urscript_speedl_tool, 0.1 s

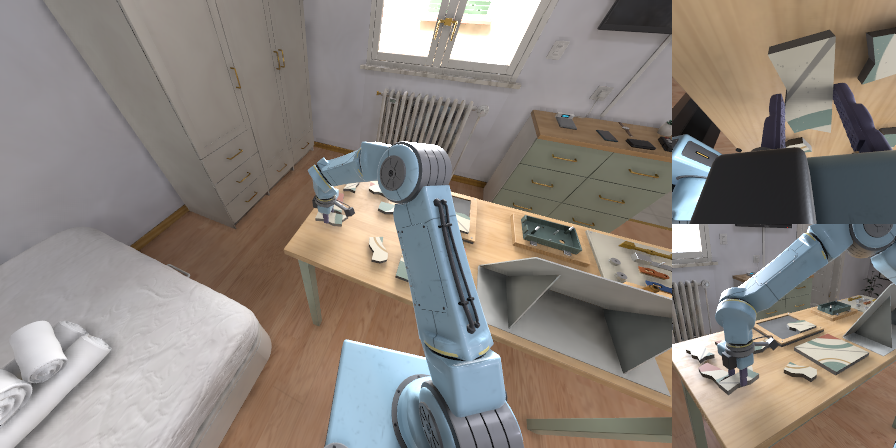R -33 597 549, 0 100 0, 31 0 95, 45. Base. Camera 660, 0 75 66, 100 0 0

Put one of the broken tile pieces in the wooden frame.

speedl(in_tool([-0.181, 0.149, -0.043, -0.05, 0.02, 0.07]), a=5)
rq_move(131)
set_base([0.000, 0.000, 0.00])
